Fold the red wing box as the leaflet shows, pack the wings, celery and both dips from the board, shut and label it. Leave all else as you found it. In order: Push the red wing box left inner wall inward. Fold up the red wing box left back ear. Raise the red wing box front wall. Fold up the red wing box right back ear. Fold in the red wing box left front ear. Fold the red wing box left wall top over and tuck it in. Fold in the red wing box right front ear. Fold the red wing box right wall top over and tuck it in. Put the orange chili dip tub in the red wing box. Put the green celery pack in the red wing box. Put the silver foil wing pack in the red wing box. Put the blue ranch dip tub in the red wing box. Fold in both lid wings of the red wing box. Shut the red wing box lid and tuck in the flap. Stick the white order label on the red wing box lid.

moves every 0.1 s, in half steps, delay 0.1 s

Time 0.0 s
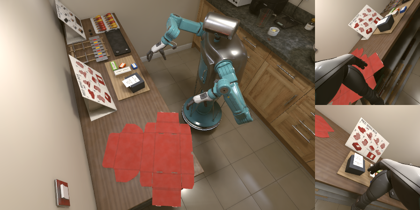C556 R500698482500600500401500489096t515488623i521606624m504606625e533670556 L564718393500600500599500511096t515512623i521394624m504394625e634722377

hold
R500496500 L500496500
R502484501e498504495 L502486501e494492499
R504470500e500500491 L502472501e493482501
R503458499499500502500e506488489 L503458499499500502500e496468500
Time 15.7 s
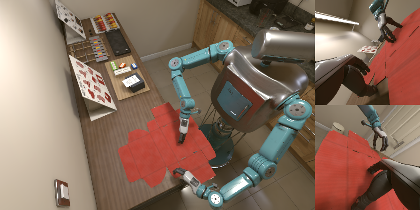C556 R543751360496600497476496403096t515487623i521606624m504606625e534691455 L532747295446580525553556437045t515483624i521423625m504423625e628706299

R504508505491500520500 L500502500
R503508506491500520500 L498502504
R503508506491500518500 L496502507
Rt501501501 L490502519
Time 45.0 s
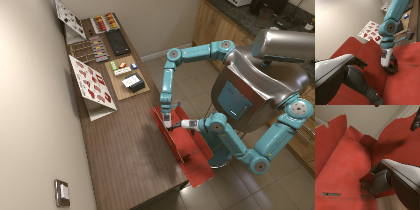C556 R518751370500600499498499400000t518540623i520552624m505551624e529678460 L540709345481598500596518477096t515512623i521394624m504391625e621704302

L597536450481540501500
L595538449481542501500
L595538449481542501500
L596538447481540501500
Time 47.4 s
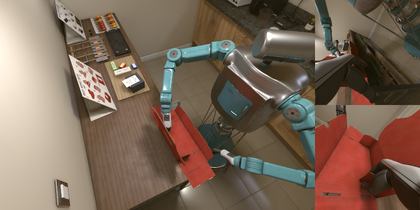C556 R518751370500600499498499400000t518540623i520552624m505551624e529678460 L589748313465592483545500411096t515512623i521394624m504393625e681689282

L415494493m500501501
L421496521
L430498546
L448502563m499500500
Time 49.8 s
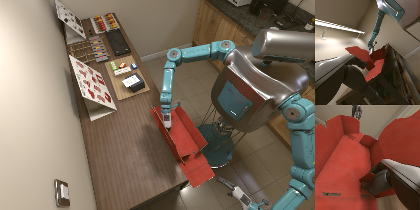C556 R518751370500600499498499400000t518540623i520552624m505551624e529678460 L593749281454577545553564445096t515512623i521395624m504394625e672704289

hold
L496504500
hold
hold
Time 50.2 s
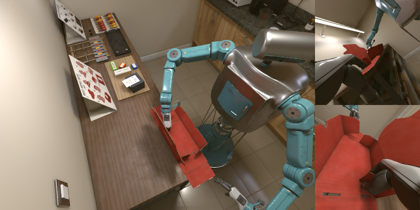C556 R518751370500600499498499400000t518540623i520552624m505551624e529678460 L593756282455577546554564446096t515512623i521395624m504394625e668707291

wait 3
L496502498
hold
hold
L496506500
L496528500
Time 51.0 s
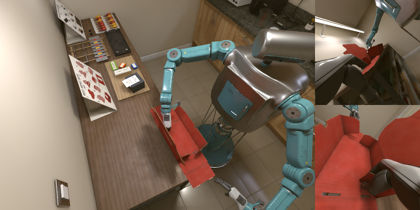C556 R518751370500600499498499400000t518540623i520552624m505551624e529678460 L592756282455577546554564445096t515512623i521395624m504394625e668707291

L496550498
L496554498
L495546504
L483528527
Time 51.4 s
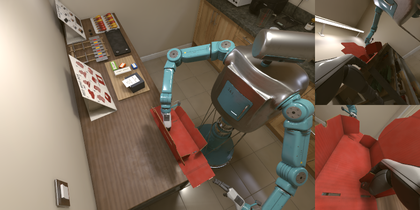C556 R518751370500600499498499400000t518540623i520552624m505551624e529678460 L592764282455577546554564446096t515512623i521395624m504394625e661710292

L473506547e531512510
L478470536498502499500
L485438519496506498500i500499500m500497500
L480422516496512495500m500492499
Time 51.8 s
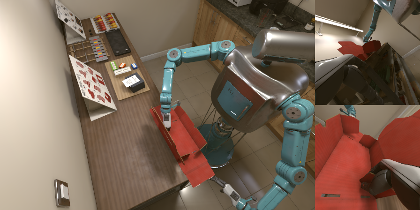C556 R517751370500600499497499400000t517539623i520552624m505551624e529678461 L590765288455577546554564445096t515512623i521395624m504402626e664711293

L473422517494518494500t500497501i500502501m500492499
L463428514491518491500m500494499
L459430510488518489500t500495501i500505501m500501499
L456432515485518490500t500493502i500501500m500501500
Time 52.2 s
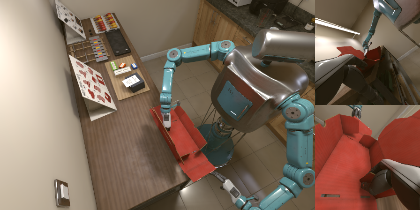C556 R517751370500600499497499400000t517540623i520552624m505551624e529678461 L585749291463580547550560437096t515510623i521397625m504396626e667706289

L453432520485518490500t500487503i500503501m500504500
L448438525483518489500t500480503i500507501m500506500e450468480
L446444530483518489500t500480502i500509502m500506501e443470483
L444450536482514491500t500480500i500511502m500506501
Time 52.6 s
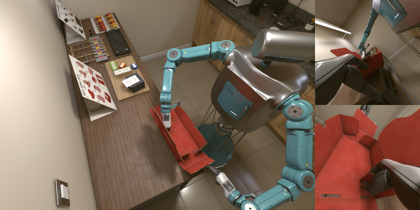C556 R517751370500600499497499400000t517540623i520552624m505551624e529678460 L576735295475588541545548425078t515496627i521404627m504402625e658699284

L445456543482510491500t500488498i500508501m500505500
L445462548481504490500t501491498i500507500m500504499
L446470550481502490500t501494497i500506499m500508499
L452476556482500491500t499516498i500497496m500505499
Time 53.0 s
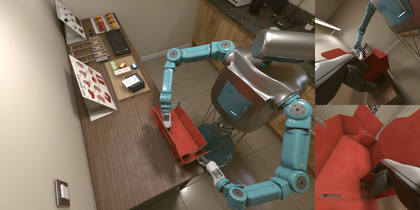C556 R517751370500600499497499400000t517540623i520552624m505551624e529678460 L565725303485594530542533416048t516477626i521417629m504410626e647695283

L462484559484496492500t499516499i500495497m500505499
L482502559495476497500t499519500i500491498m500496500
L501518553509456505500t500512500i500493500m499492501
L519524544516448508500m499491501
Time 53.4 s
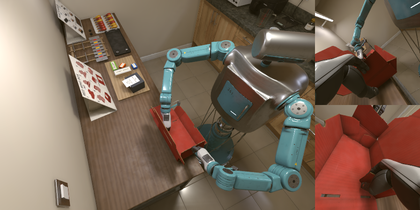C556 R517751370500600499497499400000t517540623i520552624m505551624e529678460 L558722315489598519549522416061t515490624i521413626m504416625e641694284

L524520540517446507500m500493500
L527520539518446505500m500499500
L527520539520448506500i501497499
L526520541520448506500i502496499
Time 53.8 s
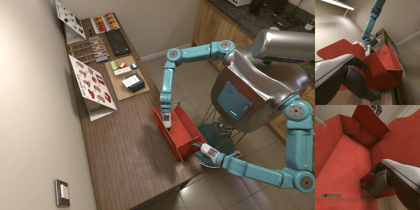C556 R517751370500600499497499400000t517540623i520552624m505551624e529678460 L562726324475594523576533445074t515498625i520411626m504407625e660699284

L525520543517448507500
L523518542514448512500i503497500
L520516538509448516500i503498500
L518514534507448517500
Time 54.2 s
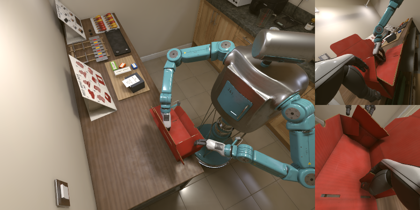C556 R517751370500600499497499400000t517540623i520552624m505551624e529678461 L567729333459589522588545482075t515498624i520407625m504408626e674707291

L515514531504446518500
L516514529504444518500i501502501
L514516525503448515500i501503501
L495514509501468507500i501504501
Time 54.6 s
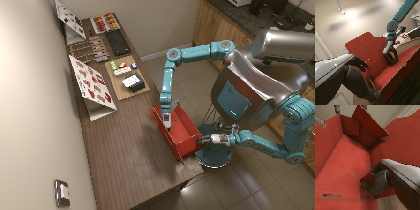C556 R517751370500600499497499400000t517540623i520552624m505551624e529678461 L571730339441580507580558518077t515498624i522405625m504408626e686726326

L475512491500488500500i500505501
L463510480
L460506481t500499500i500501500
L461506484t500494500i499502500m500502499
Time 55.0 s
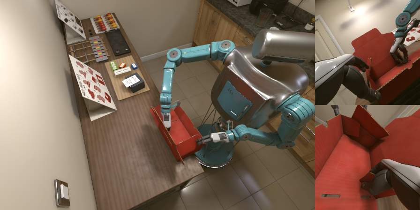C556 R517751370500600499497499400000t517540623i520553624m505551624e529678461 L568731339437578498574561529076t515499624i522408626m504408626e685730342

L461506484498500495500t500490500i499504500m500503499
L467508489499498481500t500492501
L475512496497498467500t500494500i500504500m500503500
L479514500499502459500t500496500i501503500
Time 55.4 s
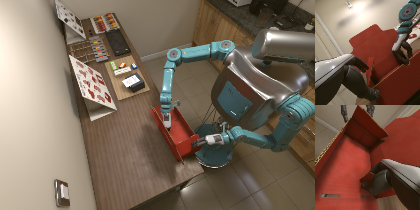C556 R517751370500600499497499400000t517540623i520553624m505551624e529678460 L561731336441581497577557530069t516494625i520410626m504411625e675732338

L481518501502508458500t500497500i501502500m500501501
L482520500506512458500t500498500i501500500
L483520498510510460500t500499500e424490464
L488516498508506472500i500499500m500499500e452490472
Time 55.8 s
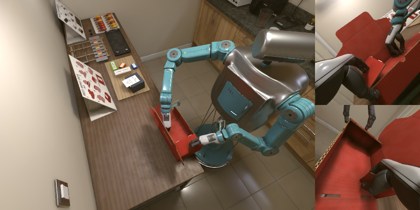C556 R517751370500600499497499400000t517540623i520553624m505551624e529678460 L559733336465594500590533527067t515495624i521412625m504413625e659733332

Lt500498500
Lt500498500
Li500499500
L496518500503504490500
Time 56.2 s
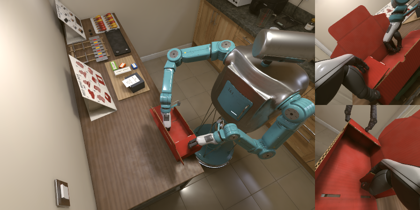C556 R517751370499600499497499400000t517540623i520553624m505551624e529678460 L558733336474597503594524525069t515496624i521411625m503414623e653731329

L494514494502518476500
L493508487502534462500
L491506484499544459500t499499500m501497502
L489508483498550465500
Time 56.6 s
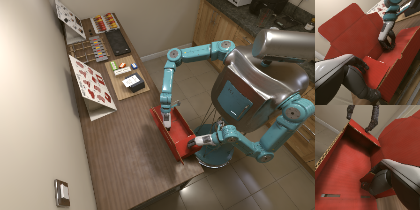C556 R517751370499600499497499400000t517540623i520553624m505551624e529678460 L558732334489599505599510510069t518497624i521410625m503416623e647729323

L488510480496554478500t497499500
L488514480495558488500t499498500i500502500m501494502
L487514482495560493500m500492503
L487514482494558494500t500497500i500503500m500493503
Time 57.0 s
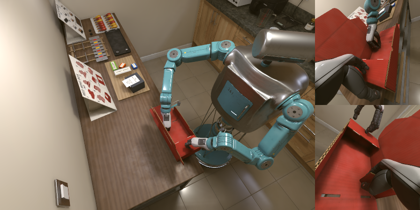C556 R517751370500600499497499400000t517540623i520553624m505551624e529678460 L557731331502600502596499471065t515495624i521411625m505419622e638721312

L484516483496558498500
L483518484501558503500t500497500i500503500m499495503
L482522491508556506500t500496500m499497502e481486492
L482524495512554507500i500503500m499497502e479490500
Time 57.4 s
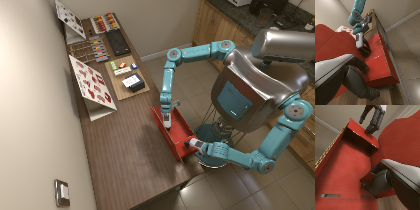C556 R517751370499600499497499400000t517540623i520553624m505551624e529678460 L554732328499600500576501435060t516492624i521414625m505421623e634716306

L480526499516554508500t500497500m500497502
L480526499515552510500t500493500i500505500m500500502
L474526498517534511500t500485499i500509500m500504501
L468528496516512508500t500483498i500511499m500506500
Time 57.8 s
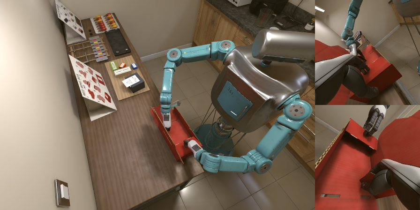C556 R517751370500600499497499400000t517540623i520553624m505551624e529678461 L550735328493599513546515413052t516486624i521419625m504421624e628713306

L467532494506502506500t501480496i500513498m500509499
L471532491493500505500t500493499i500505499m500505500
L471532491483500507500t498497500i500502500m500505500
L471532491478498507500t497497500m500502501
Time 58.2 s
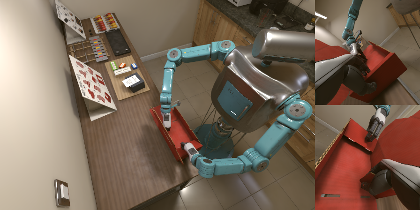C556 R517751370499600499497499400000t517540623i520553624m505551624e529678460 L544740326488598515543518412033t518476623i521428624m504428624e625712308

L476526490477498506500t498493499i500502500
L482520491478498507500t499491498i500504500m500502500
L485516490479498509500t499491498i500505499m500503499
L485516490481498510500t499488498i499508499m500506499
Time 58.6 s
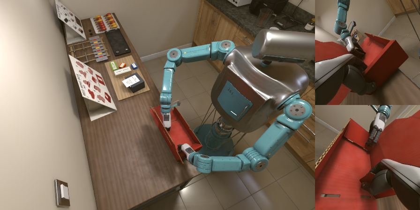C556 R517751370500600499497499400000t517540623i520553624m505551624e529678460 L540744324483599499544506410030t517474623i521429625m504429625e624711308

L485516490481498510500t499488497i499509498m500506499
L484514492481498510500t499488497i500509498m500506499
L488512493481498510500t499488497i500508499m500505500
L489508494483496511500t498488497m500505499
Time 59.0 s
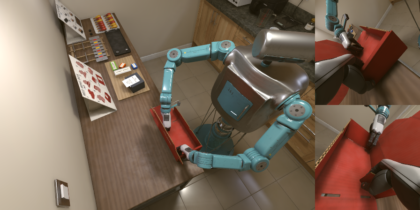C556 R517751370500600499497499400000t517540623i520553624m505551624e529678460 L538746321477596485545497411017t517468622i521436623m504436623e625712308

L493506496489498512500t498487496i500506499m500505499
L496506498492500514500t499486496i500506499m500505499
L498504499494502515500t499486495i500507498m500506499
L497504501497502514500t499485495i499508498m500506499
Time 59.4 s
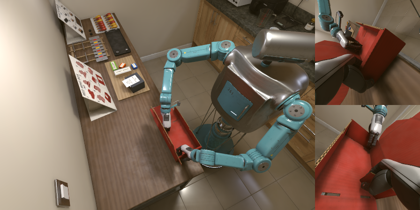C556 R517751370500600498497498400000t517540623i520553624m505551624e529678460 L537746320468592476547494412009t517464622i521440623m504440624e629714308

L496504498503504515500t500484495i499509498m500507498
L496504498509508516500t500483494i499508498m500507498
L497504496512510516500t500482493i500509497m500508497
L497504496513510514500t500480492i500511496m501510496
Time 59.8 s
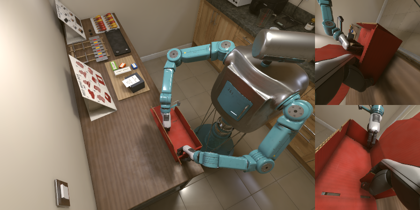C556 R517751370500600498497498400000t517540623i520553624m505551624e529678460 L537746319458588481544502410004t516461622i520442624m504442624e634717307

L498504495512508511500
L498504495512508511500i499512495m501511495
L498506495512510511500
L498506495512510511500
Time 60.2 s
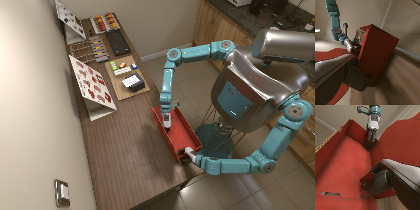C556 R517751370500600498497498400000t517540623i520553624m505551624e529678460 L538746319449586492537513408003t516460622i521442624m505441625e637718307

L498504495507506508500
L497504496503502504500
Lt500483493m500513493
hold
Rt500511496i500492497m500497499 L496504498499500502500
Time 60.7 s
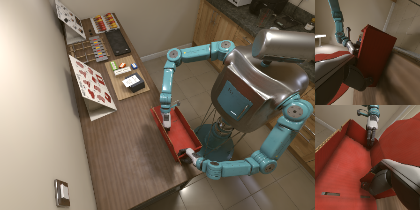C556 R517751370500600498497498400000t517540623i520553624m505551624e529678460 L538746319445584498533519408003t516459621i521441624m505441626e638718307

Rt500504499i500497499m500499500 L497506501490496510500
Rt500499500i500501500m500501500 L498508504481494519500
Rm500501500 L500512504477492522500
Rt500498500i500502500m500502500 L499516502480492521500
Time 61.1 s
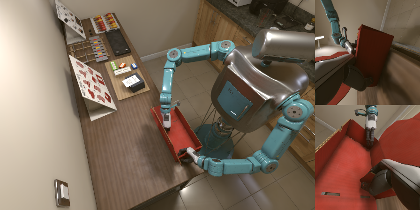C556 R517751370500600498497498400000t517540622i520553624m505552624e529678460 L538746319439578488535513407003t516459622i521441624m505441626e641720308

Rt500497501i500503501m500503500 L499516502486494513500t500483493m500514492
Rt500494501i500505501m500504500
Ri500506501m500504500
Rt500493501
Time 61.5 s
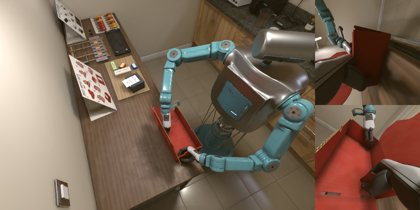C556 R517751370500600498497498400000t517539622i520554623m505555623e529678460 L538746319435574481537510408004t516460622i521442624m504442625e645722309

Rt500492502i500507502 L496518498t500485494i500510497m501513493
Rt500491503i500507502m500502501 L496524498t499489496i500508498m501512494
Rt500490503i500508502 L499532497t499491497i500506498m501511494
Ri500508502 L499538497t501490497m500506498
Rt501489503i500508503 L500544496t501491497m500505498
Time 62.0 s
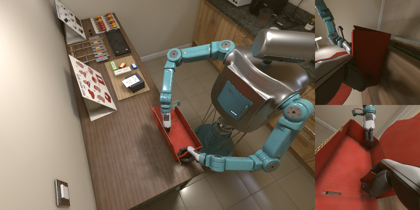C556 R517751370500600498497498400003t517538621i520556623m505557623e529678460 L538747319434573481538510408004t515462622i521443624m504442625e645722310

Rt501489503m501502501 L500544496495502504500t502492497i499504498
Rt498490503i501509503m500504502 L500546496i499503499m500504498
Rt499497502i501505502m499502501 Lt502493498i500503499
Rt499500501i501503501m499501501 L501544494
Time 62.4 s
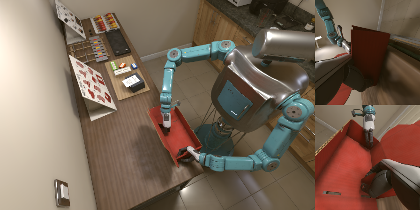C556 R517751371500600498497498400006t517537622i520557623m505557624e529678460 L537747320435573481538510408005t514463622i520443624m504442625e645722310

hold
Rt499499501m500500501 Lt502493498
Rt499498501 L501532494
Rt499497501i500503501 L500524496
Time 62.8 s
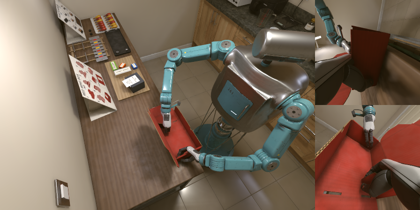C556 R518751371500600498497498400005t516537622i521558624m504558624e529678460 L537747320435574481539510408005t514463623i521443624m504442625e645722310

Rm500501501 L500516496
Rt499496502 L500510496
Ri500504502 L500508496
hold
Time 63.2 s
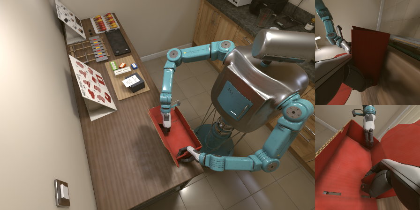C556 R518751370500600499497499400006t516537622i521558624m504557624e529678460 L538747320435573480538509408006t515463623i521442624m504442625e645722310

hold
Rm500501501
Lt500495499i500502500m500503499
Rt499495501m500503501 Lt500498500i500501500m500501500
Rt499493502i501506501m500506501 Lt500501500i500499500m500499500
Rt499492502i501507501m500508501 Lm500499500
Rt499491502i501508502m500508501 Lt500502500i500498500m500498500
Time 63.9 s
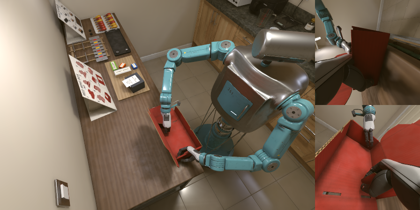C556 R517751370500600499497499400007t516537622i521559624m504559624e529678460 L537747319434573480538509408008t515464623i521441624m504441626e645722310

Rt498489502i500508502m500507501 Lt500503500i500497500m500497500
Rt498488503i500508502m500506502 Lt500504500i500496500m500496500
Rt498487503i500510502 Lm500495499
Rt498485503i500511502m499505502 Lt500504501i500497501m500496500
